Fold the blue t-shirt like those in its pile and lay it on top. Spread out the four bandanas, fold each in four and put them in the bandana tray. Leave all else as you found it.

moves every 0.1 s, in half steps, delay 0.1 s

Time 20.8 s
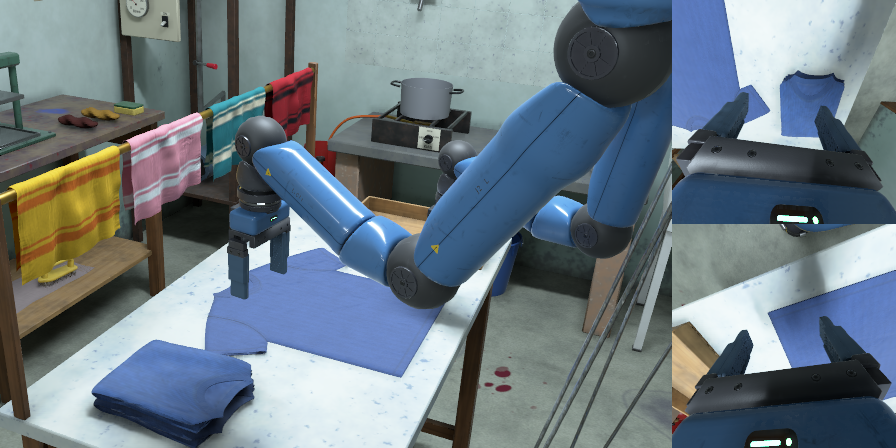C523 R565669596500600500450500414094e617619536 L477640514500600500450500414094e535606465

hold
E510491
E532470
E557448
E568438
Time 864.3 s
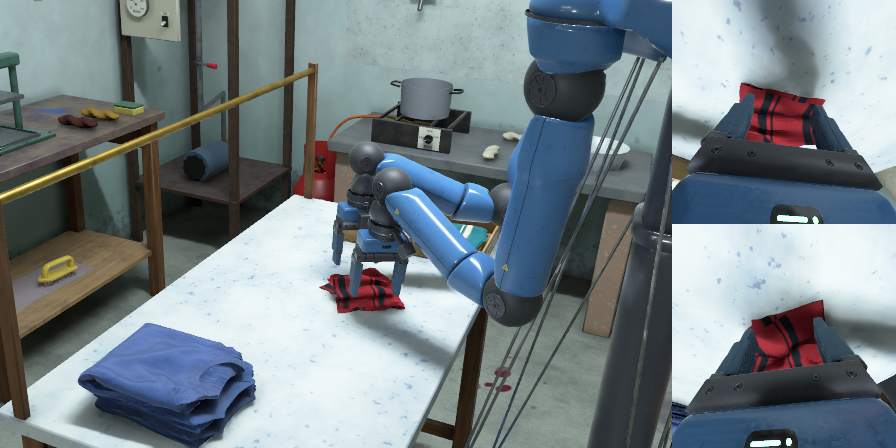C523 R519680621497600494594505534079e598643621 L528680586493600505403495476079e581647526

R505508491498480494495 L499506509505508496500
R505508491498480494500 L499508509506508498500
R504508494498484496500 L501510508504506498500
R502510495498486496500 L502510506503504497500
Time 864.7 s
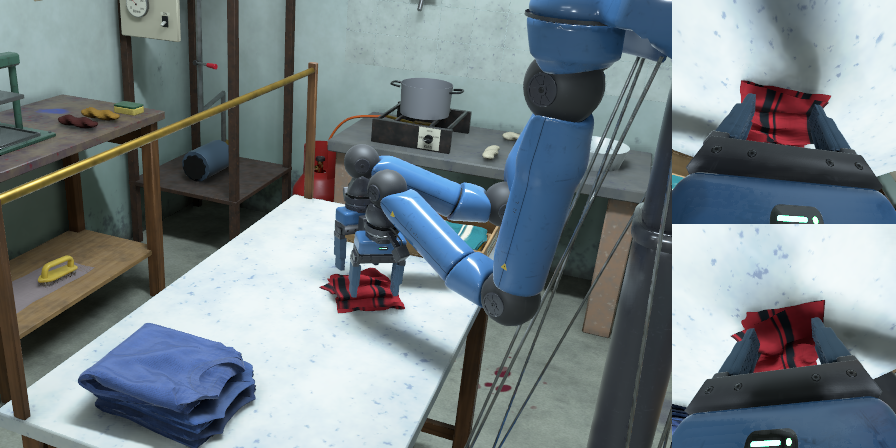C523 R520682619502600492589502546074e597642621 L528682588496600508402497480076e581647526

R502512495498488496500 L500510506503504497500
R503512497499492498500 L498512505502504499500
R504512498499494498497 L499514503502502499500
R502514499499496498497 L501514502
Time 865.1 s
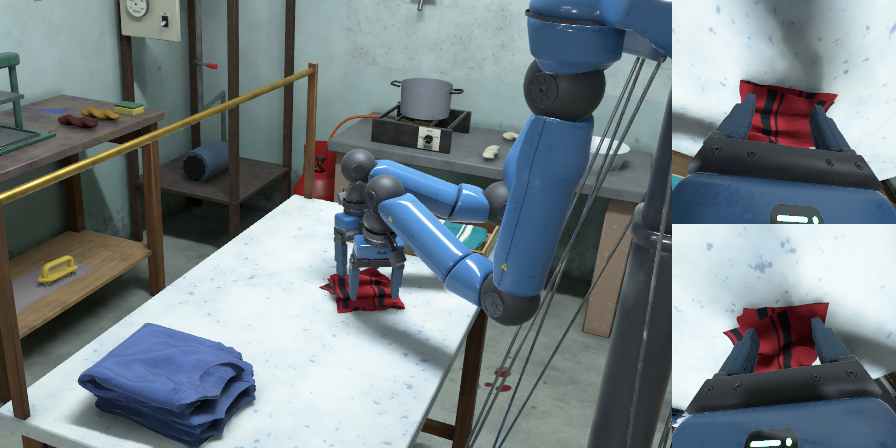C523 R521685618505600491584501554074e596642621 L528684589498600510401499484076e581647526

R500514500 L500514500
R500514500500500500497 L502516499
R500514500 L502516499
R500512500 L500512500
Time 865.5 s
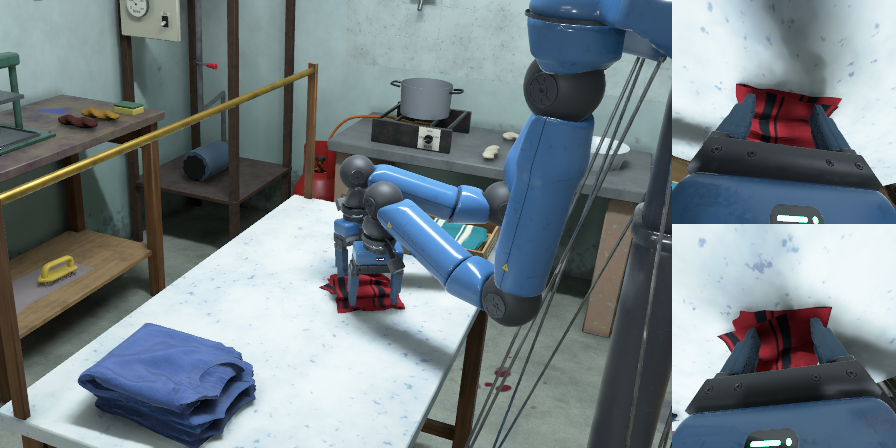C523 R521688618506599491583500555071e596642621 L528688589498599510401500484076e581647526

R500510500 L500508500500500500497
L500508500500500500496
L500508500500500500490
hold
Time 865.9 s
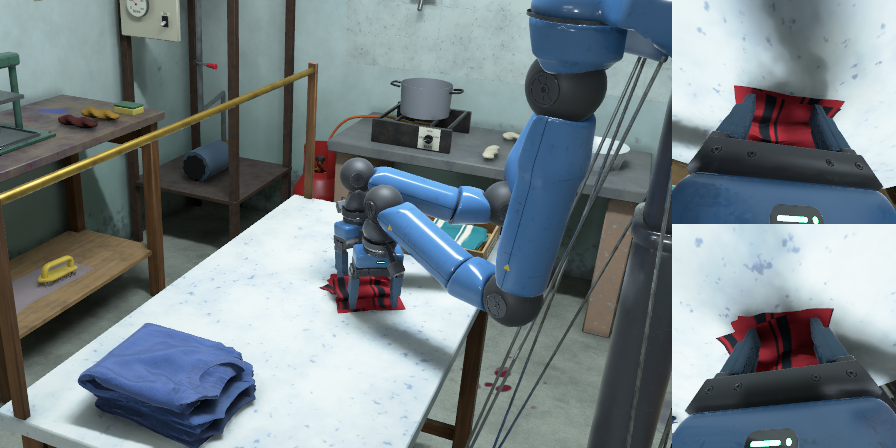C523 R521689618505599492583500555071e596642621 L528689589498599510401500484076e581647526

L499508498498500501505
hold
hold
hold
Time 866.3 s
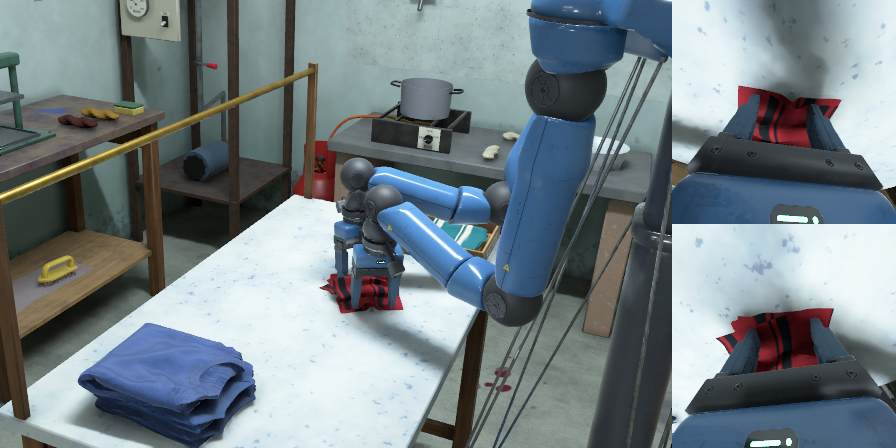C523 R521689618505599492583500555071e596642621 L528689589498599510401500484066e581647526

hold
R501508502500502500500
R500508504500504500500 L500508496
R499508507500506500500 L501508493500498500500
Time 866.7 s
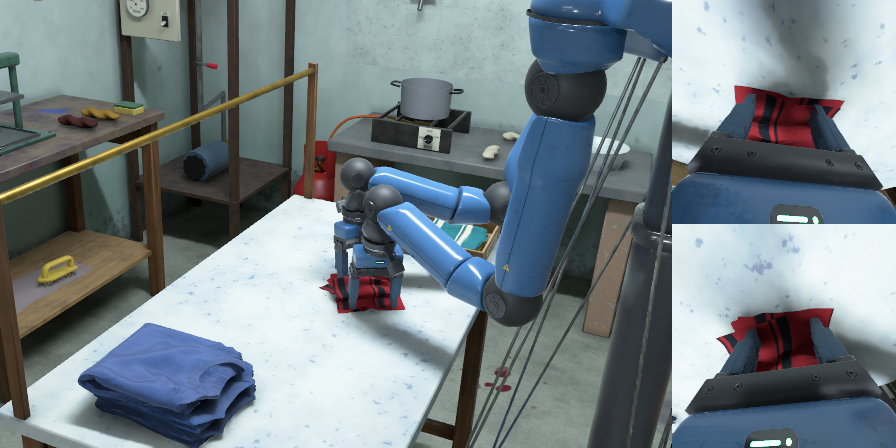C523 R521689618505600492584500555071e597642621 L528689589498599510401500484075e581647526

R498508512500508500500 L502508488498496501500
R497508514502510499500 L503508486
R496508517502512499500 L505508485498496501500
R496508517500512500500 L505508485497496499500
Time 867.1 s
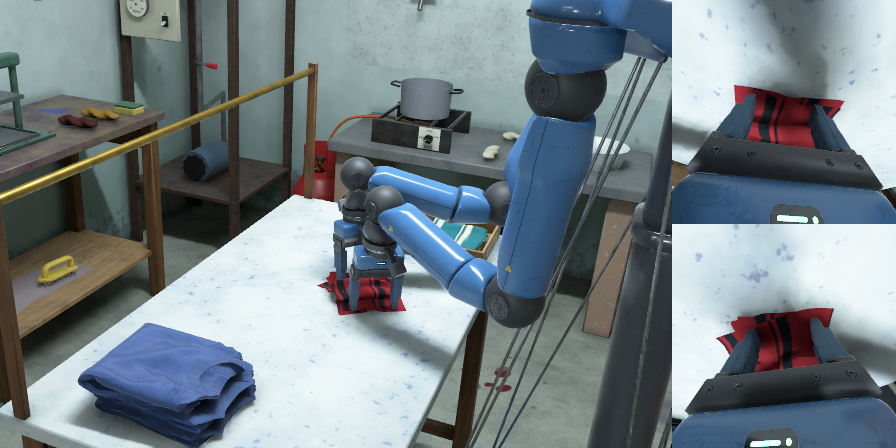C523 R520689620505600492587500550071e596642621 L529689588498600510402500482076e582647524

R496508517500512500500 L505508485497496499500
R496508517502512499500 L503508486496496502500
R497508519502512499500 L503508486496496502500
R497508519502512499500 L505508485497496499500
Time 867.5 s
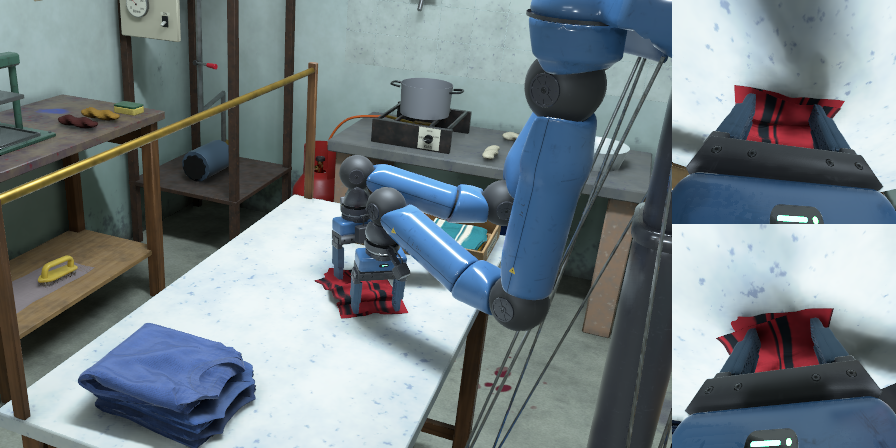C523 R519689624503600493591500541071e596642622 L530689585498600508402500478076e584647523

R496508517502512499500 L505508485497496499500
R497508514502512499500 L503508486
R499508513500510500500 L504508488498498501500
R498508512500508500500 L503508490498498501500
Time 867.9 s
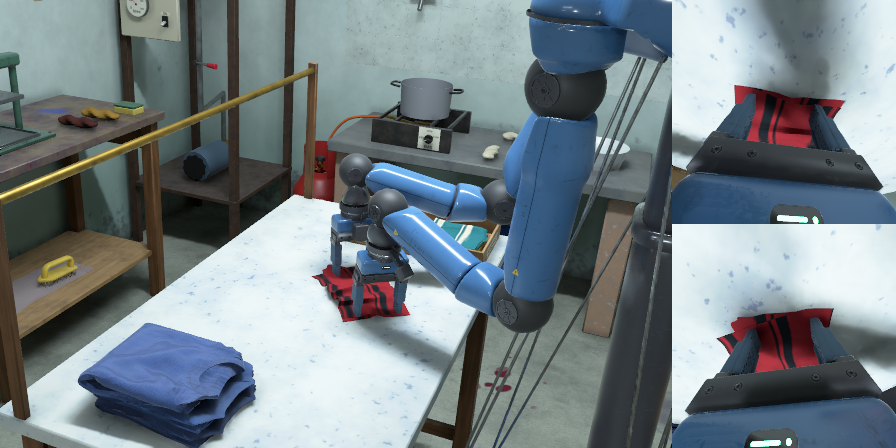C523 R518689626502600493594500534071e596642623 L530689582498600507403500476076e585647521

R499508507502506499500 L501508493498498501500
hold
hold
R499502503 L501504497
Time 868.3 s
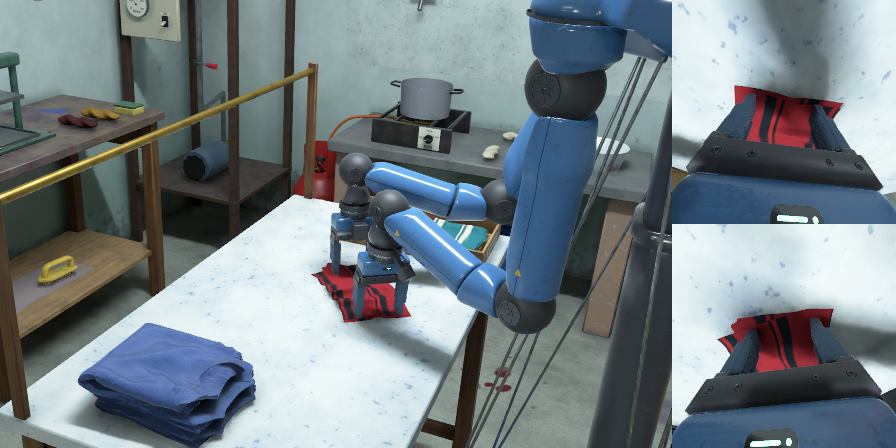C523 R518689628502600494595500530071e596642623 L531689581498600507403500475076e586647521

R499498503 L501498497
R501490502 L499490498
R500484500500500500497 L499484498500500500497
R500486500500502500500 L499486498500498500497
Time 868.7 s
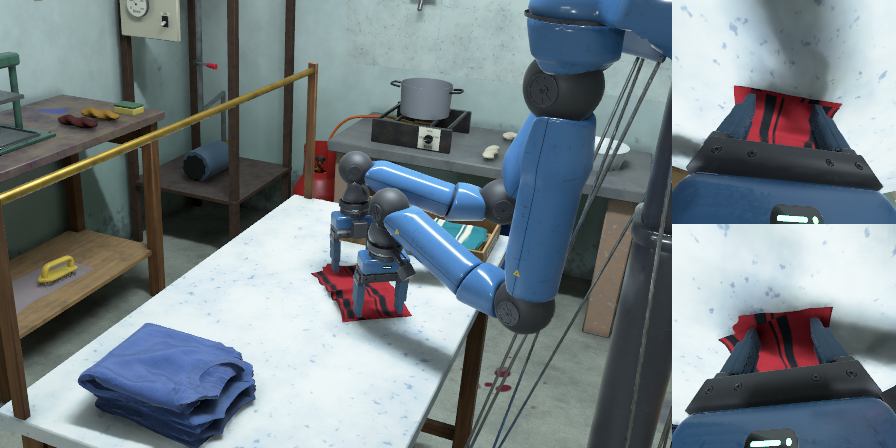C523 R518688628502600494595500530071e596642623 L530688581498600507403500475076e586648521

R498492501502506499490 L498492496497496499493
R493498505504512500500 L497496493495494498500
R488500507504516500479 L494498492495490498494
R486498508507520501500 L493498488495486498500
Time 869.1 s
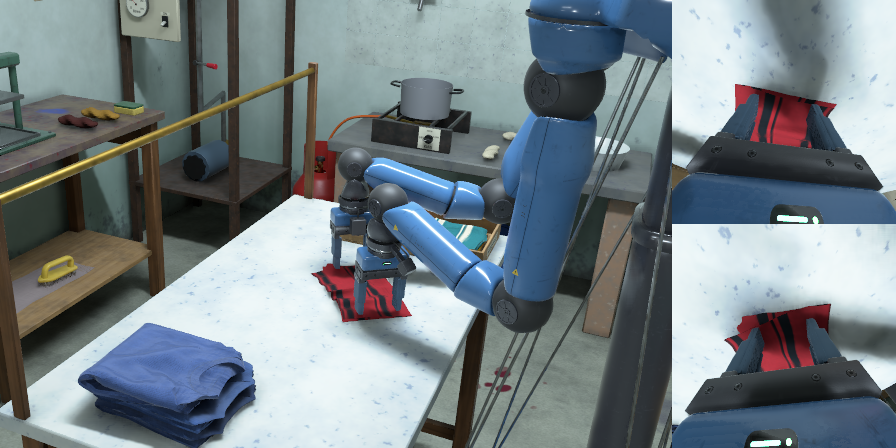C523 R517686629502600496597499524054e595641623 L530686580499600504404500471063e585647522

R485498511509522501489 L492498486494484496493
R487500510509524501500 L491500484492484497500
R487500510509524501492 L491500484492484497495
R487498510506520500500 L493500488494486496500
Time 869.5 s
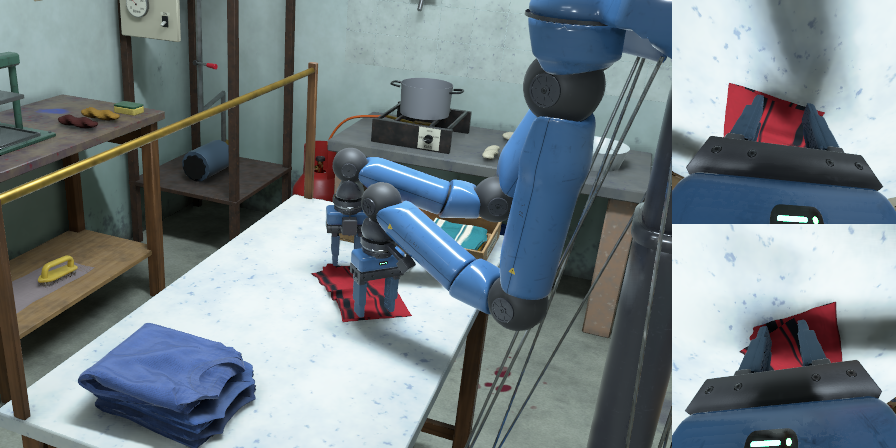C523 R514686631501600502600499506032e592640623 L528686576501600499409501460051e583647523

R489498509504518500500 L495498489495488498500
R493500505504512500500 L497498493496492500500
R496500502503506501500 L498500496497496499500
R498502501 L499504498
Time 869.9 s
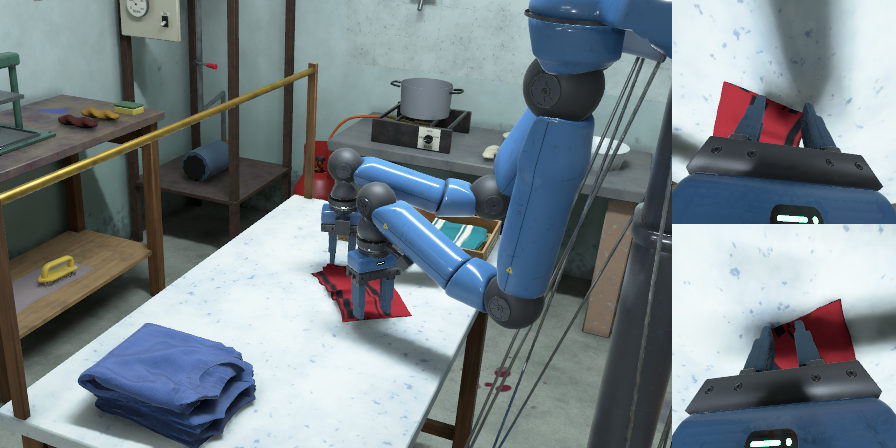C523 R512686633501600505600499495031e590639623 L527686574503600496412501452051e582647524

R500504500500500500497 L499506498
R500504500500500500497
R500504500 L500504500
R500506500 L500506500
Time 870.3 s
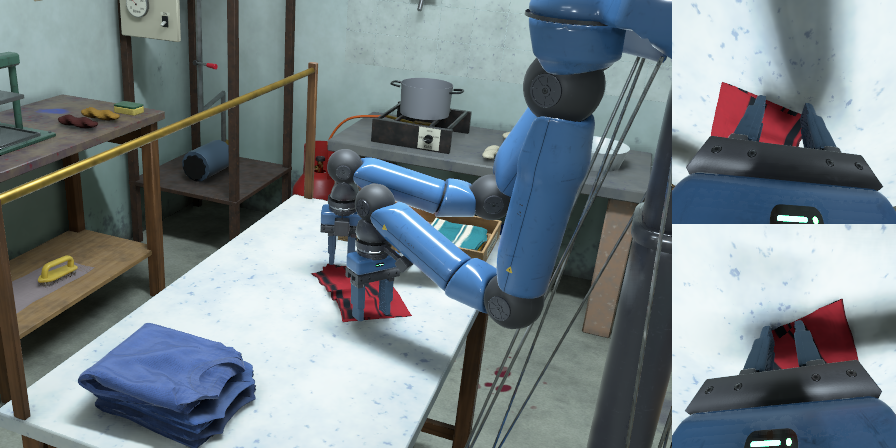C523 R511687633501600505600499494028e590639623 L527687574503600496412501452051e582647524

R500508500 L500508500
R500510500 L500508500
R500510500 L500510500
R502508499 L502510499
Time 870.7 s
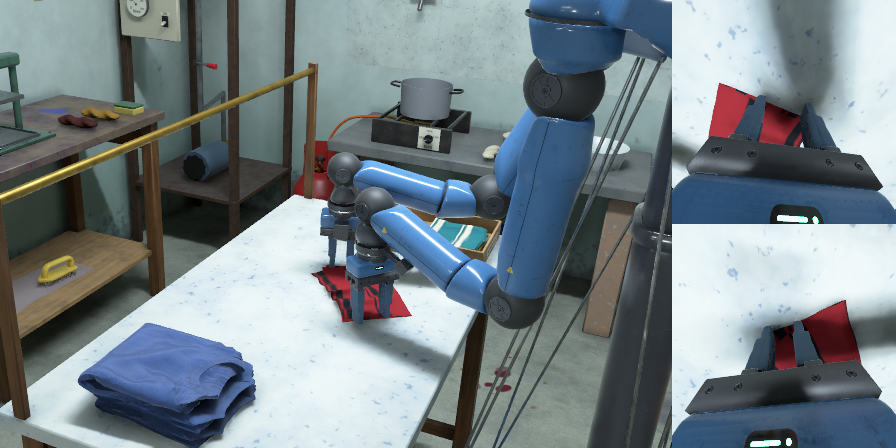C523 R511689633501600505600499494028e590639623 L527689574503600496412501452051e582647524

R502508499 L502508499
L500506500500500500497
R500510500 L500508500
hold
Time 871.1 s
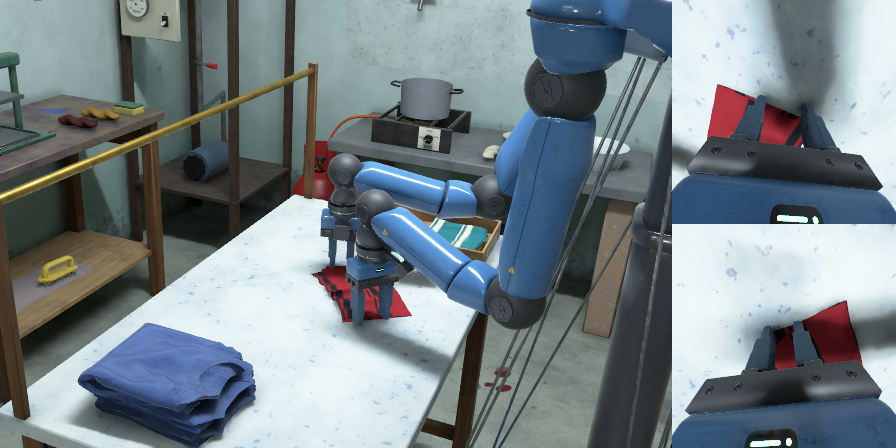C523 R511689633501600505600500494028e590639623 L527689574503600496412501452050e582647524

L500508500500500500496
hold
L500508500497500499503
hold
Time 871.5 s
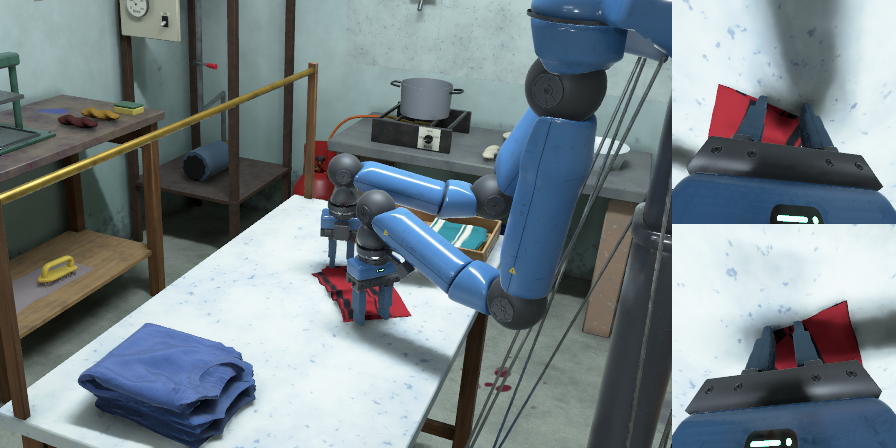C523 R511689633501600505600500494028e590639623 L527689574503600497412501452047e583647523

hold
R503510501502498499505 L499508498500500500505
R503510501502496499508 L500508500500500500504
R504510500499494498500 L500508500497502499500
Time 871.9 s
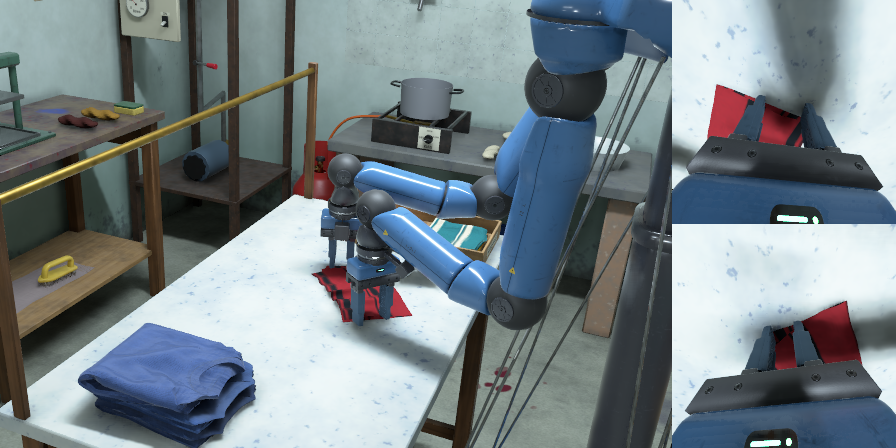C523 R511689633501600506600500495028e590639623 L527689574503600497412501452053e583647524

R505510502499492498508 L502508499
R505510502501492497500
R505510502502494499505 L502508499499502498503
R505510502500494500500 L504508500499504498500
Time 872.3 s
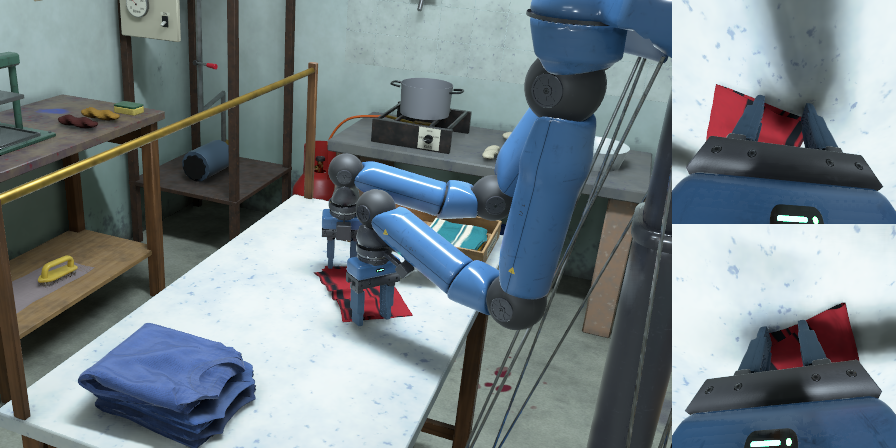C523 R512689633500600505600500501044e591640623 L527689574503600496412501453056e583647524

R505510502499494498504
R508510503501494497500 L502508499497502499500
R508510503501494497504 L504508498497502499504
R508510503501494497500 L504508500
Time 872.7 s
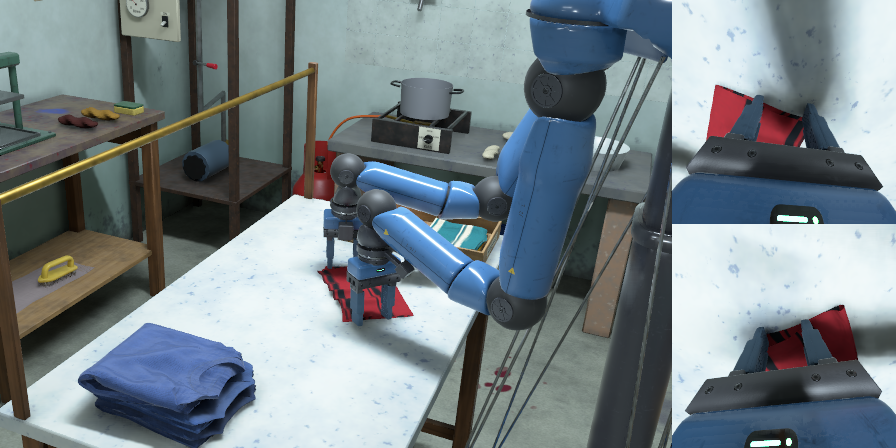C523 R513689633500600505600500505051e591640623 L527689574503600496411501455060e583647523

R506510504502496499504 L504508500499502498500
R508510503501496497500
R506510504499496498504 L503508501498502501504
R506510504499496498500 L504508500
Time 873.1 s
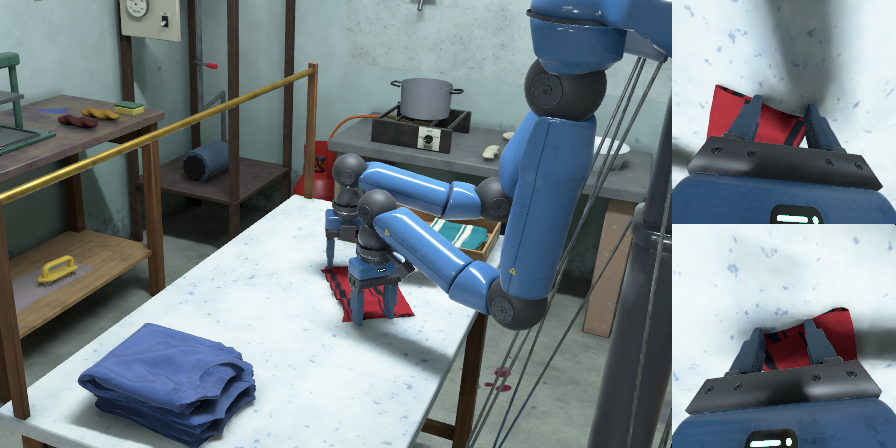C523 R514689633500600505600500508059e592640623 L528689574503600496410501455063e583647523

R506510504501496497504 L504508498499502498500
R508510503 L504508498
R507510501502498499504 L504508498497502499503
R508510503501496497500 L504508500497504499500
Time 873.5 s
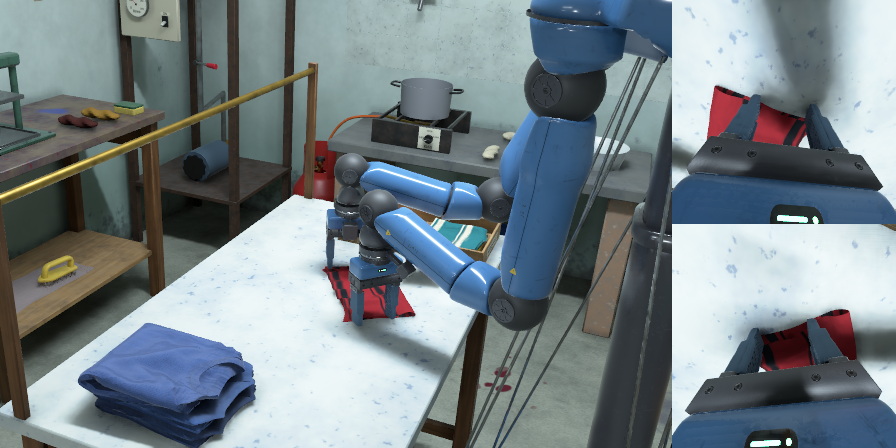C523 R515689634499600505599500510067e594641623 L528689575503600496410501457066e583647523

hold
R506510504
R508510503 L504508498
R507510501501498497500
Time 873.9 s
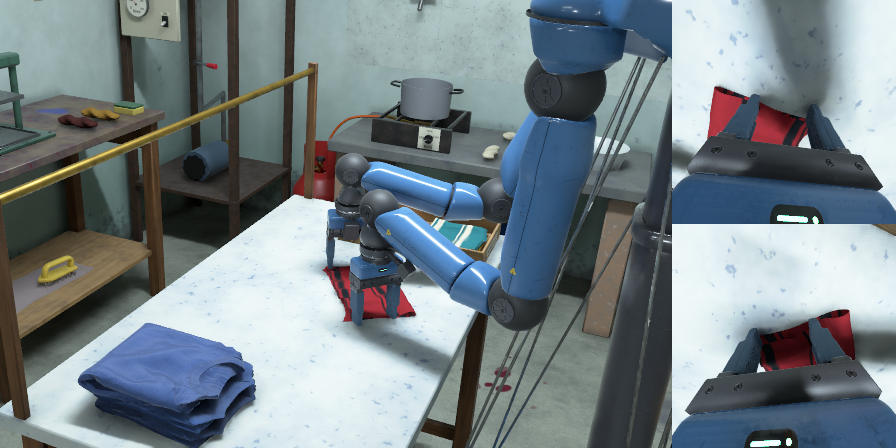C523 R515689634500600505599500512067e594641623 L529689575503600496409501457066e583647523

hold
L502508499
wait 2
R503508503500500496500 L502506499500500496500
R503504503501500491500 L502504499501500493500
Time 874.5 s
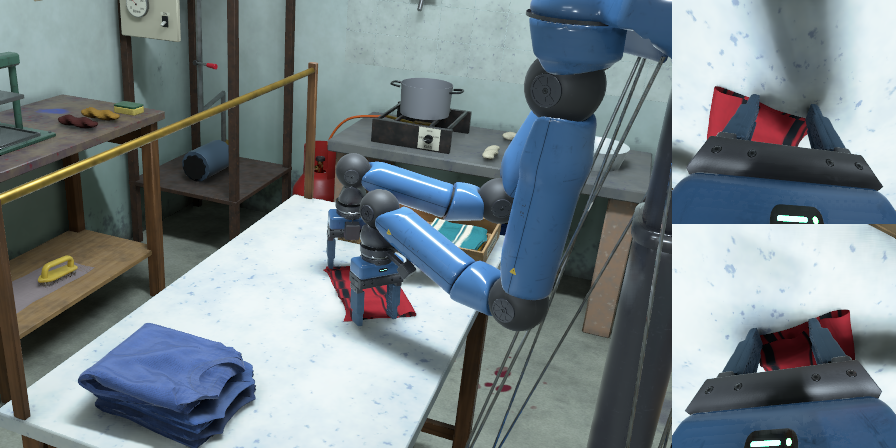C523 R515689634500600505599500512067e594641623 L529689575503600496409501458067e583647523

hold
R503506501502500495503 L502504499498502496503
hold
R504506500501500497506 L503506501501500497506
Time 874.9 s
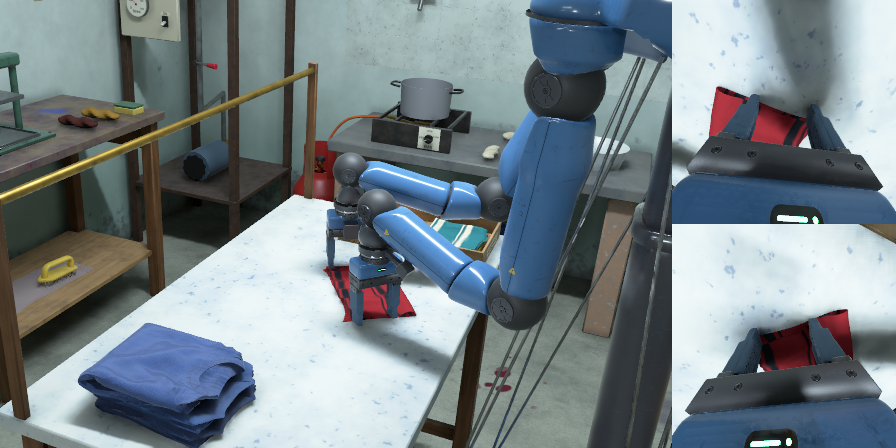C523 R515689634503600506599497512067e593641623 L529689575505600496409503458067e583647523

R505506502499498498500 L504506500501502497500
L504506500499504498503
R505506502501498497500 L504506500
R505506502501496497504 L504506500
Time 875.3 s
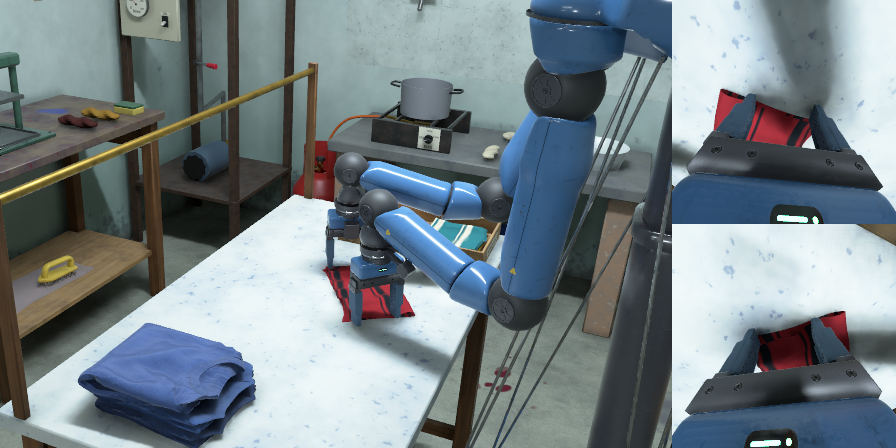C523 R516689634502600505599497513073e593641623 L529689575504600496409502460076e583647523

R505506502 L504506500501502497500
R505506502501498497500 L504506500501504497500
L504504500
hold
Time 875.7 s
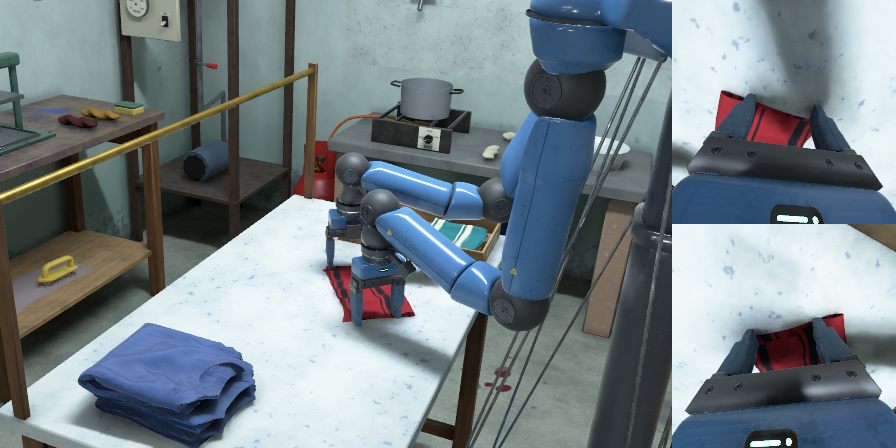C523 R516689635502600506599497515077e594641623 L530689575504600497408502461076e584647523

hold
R504498500497502499500 L502496499499502503500
R506488500496506502500 L499488498499502507497
R506478498495510504500 L494480500500504511500
R507474495493512505495 L493474503503508512500
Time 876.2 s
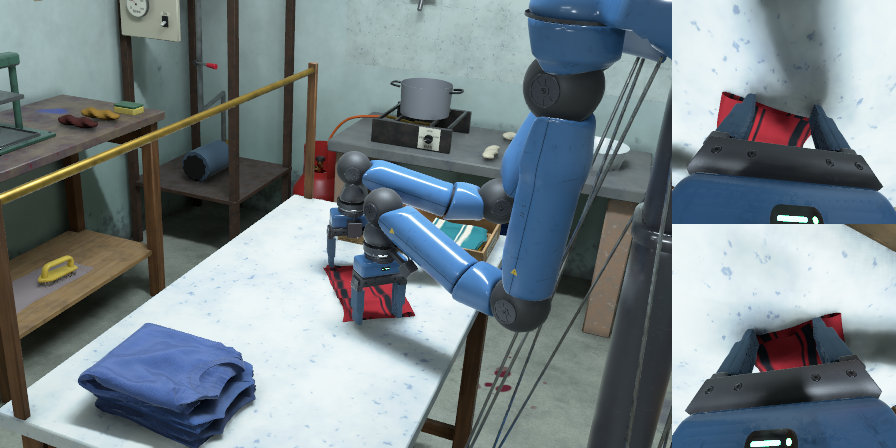C523 R517687635501600504599499512077e595642623 L529688574500600496407498462075e585647522

R510478492493518505500 L491476504505514511500
R515482489494522507491 L490482506504520509497
R519484488496524506500 L490486506504526505500
R521486487495524504486 L490486508503530503497
